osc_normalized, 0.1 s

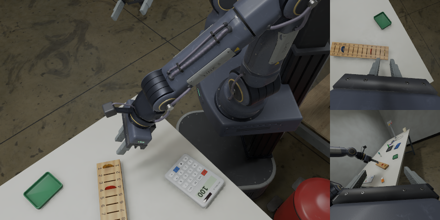R 398 -72 241, 39 91 -17, 79 -42 -44, 110. L 435 336 139, 50 5 -86, 11 -99 1, 28. Camera 337 722 817, -3 -58 -81, -100 8 -2

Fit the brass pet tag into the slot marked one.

done
